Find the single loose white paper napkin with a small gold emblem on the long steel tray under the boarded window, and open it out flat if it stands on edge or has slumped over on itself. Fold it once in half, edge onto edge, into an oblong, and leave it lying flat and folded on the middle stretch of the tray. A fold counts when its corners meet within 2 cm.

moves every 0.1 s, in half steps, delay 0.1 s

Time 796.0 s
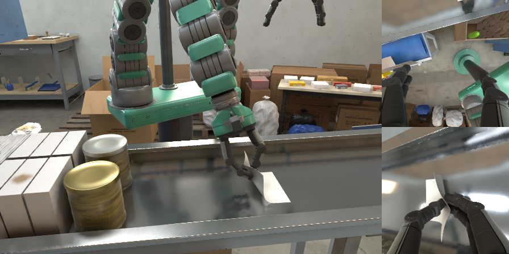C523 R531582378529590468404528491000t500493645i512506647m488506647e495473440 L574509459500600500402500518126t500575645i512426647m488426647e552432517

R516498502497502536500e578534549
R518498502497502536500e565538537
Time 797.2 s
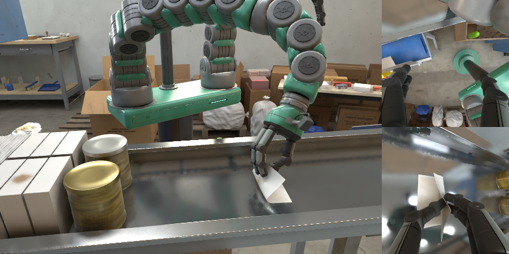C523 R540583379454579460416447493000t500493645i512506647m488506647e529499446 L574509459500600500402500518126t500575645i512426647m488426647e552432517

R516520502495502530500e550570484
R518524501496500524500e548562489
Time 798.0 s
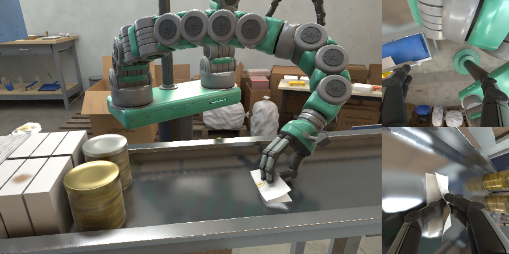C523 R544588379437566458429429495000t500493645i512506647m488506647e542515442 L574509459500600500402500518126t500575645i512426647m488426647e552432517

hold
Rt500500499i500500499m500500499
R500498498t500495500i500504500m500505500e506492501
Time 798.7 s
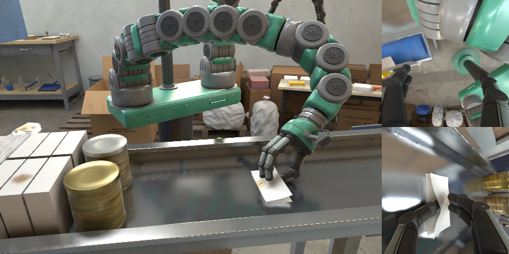C523 R544587379438566458429429494012t500485646i512514647m488514647e543513442 L574509459500600500402500518126t500575645i512426647m488426647e552432517

R512488501500500498500m500501500e508490502
R526482504501500494500e513482505
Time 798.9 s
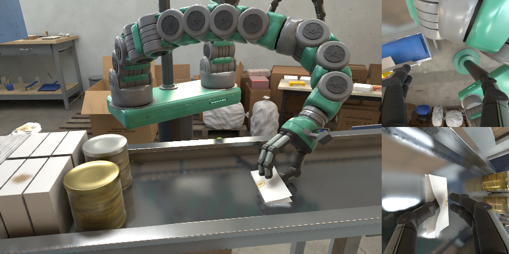C523 R544586379438566458429430494015t500483646i512516646m488516647e543512443 L574509459500600500402500518126t500575645i512426647m488426647e552432517

R533470506501500490500e510470509
R533462508501500486500
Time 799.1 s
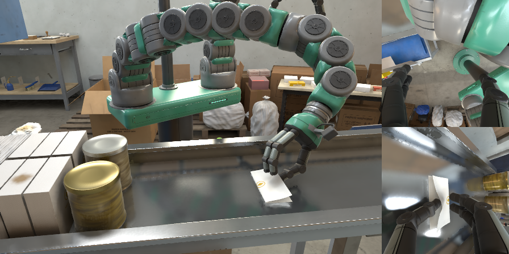C523 R548584379440568459427432494015t500483645i512516646m488516647e545510443 L574509459500600500402500518126t500575645i512426647m488426647e552432517

R523468506501500488500
R510484502e490494498
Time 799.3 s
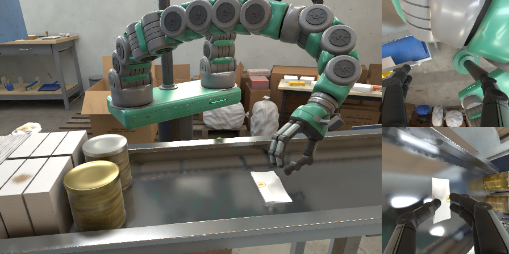C523 R551579380443572459423436494015t500483645i512516646m488516647e545506444 L574509459500600500402500518126t500575645i512426647m488426647e552432517

R502496500e489512493
Re488518491
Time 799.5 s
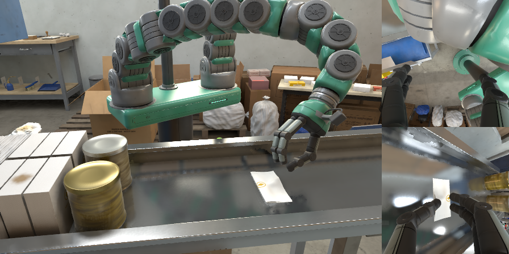C523 R552578380444572459423437494015t500483645i512516646m488516647e543506444 L574509459500600500402500518126t500575645i512426647m488426647e552432517

Re488520491
Re486522488
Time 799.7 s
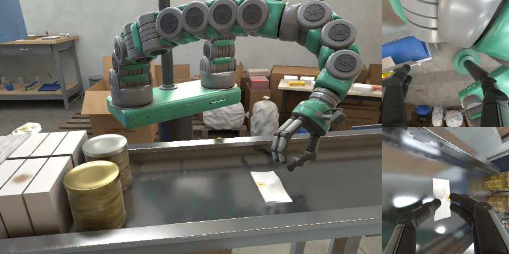C523 R552578380444572459423437494015t500483645i512516646m488516647e543507444 L574509459500600500402500518126t500575645i512426647m488426647e552432517

R498502500e486522488
Re488524489
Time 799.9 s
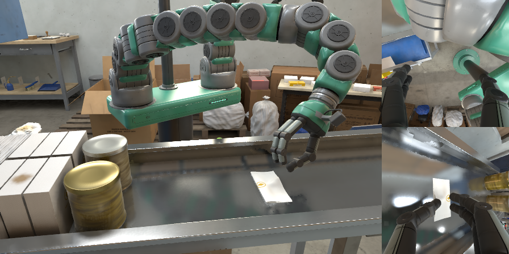C523 R552579380444572459423437494015t500483645i512516646m488516647e541509443 L574509459500600500402500518126t500575645i512426647m488426647e552432517

R503490503501500496500t500496500i500504500m500504500e484512492
R506462508502500484500t500491500i500509500m500510500e466472496
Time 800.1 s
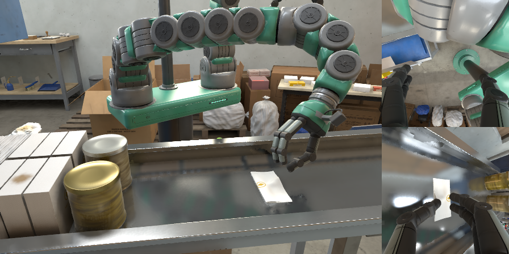C523 R552578380444572459423437494016t500483645i512516646m488516647e540512441 L574509459500600500402500518126t500575645i512426647m488426647e552432517

R511440513502500474500t500486500i500514500m500515500
R505438514504502474500t500483500i500517500m500518500e449446499
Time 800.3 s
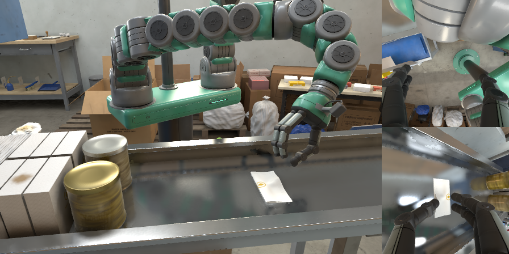C523 R553573382450577459418443493026t500478646i512521646m488521647e537509441 L574509459500600500402500518126t500575645i512426647m488426647e552432517

R500444515503502478500t500482500i500519500m500518500e446466493
R499448512503500478500t500481500i500519500m500519500e451460498
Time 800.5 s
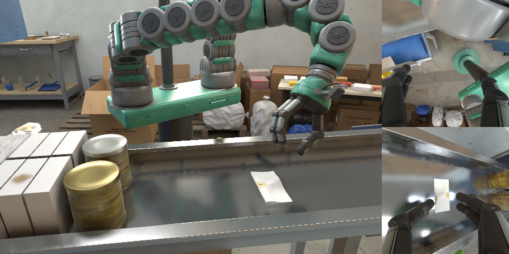C523 R554566384459582461412452493052t500464646i512534647m488534647e528502441 L574509459500600500402500518126t500575645i512426647m488426647e552432517

R495440511504500476500t500481500i500519500m500519500e446448501
R492432515504500476500t500481500i500519500m500519500
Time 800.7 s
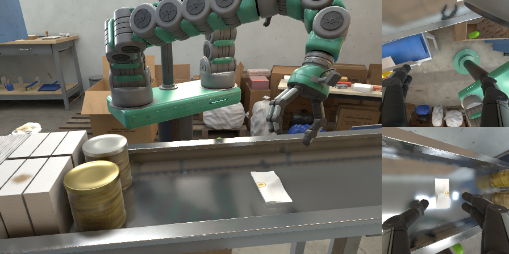C523 R554561385464585461410458492070t500456646i512542647m488543647e526499441 L574509459500600500402500518126t500575645i512426647m488426647e552432517

R492444515503500480500t500484500i500519500m500519499e447460499
R493462511503500486500t500482500i500518500m500519499e466462506
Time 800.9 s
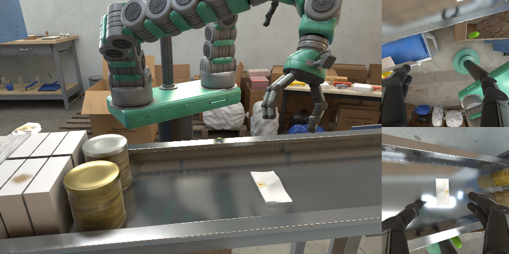C523 R553554386472588462406466492093t500444646i512554647m488554647e519494442 L574509459500600500402500518126t500575645i512426647m488426647e552432517

R497482505504500493500t500482499i500516500m500514500e484474506
Rt500488500i500511500m500511500
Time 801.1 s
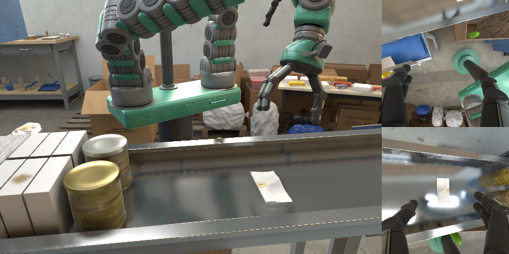C523 R553551387475589462405470491115t500434646i512566647m488566647e515490442 L574509459500600500402500518126t500575645i512426647m488426647e552432517

Rm500505500
Rt500499500i500502500
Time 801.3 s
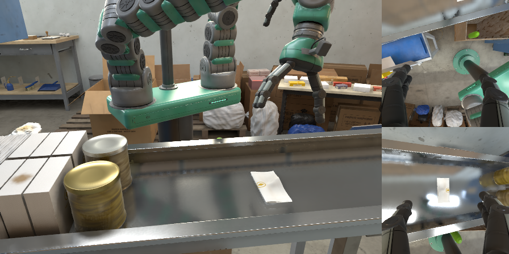C523 R553550387476590463405471491126t500425646i512573647m488573647e514488443 L574509459500600500402500518126t500575645i512426647m488426647e552432517

hold
hold
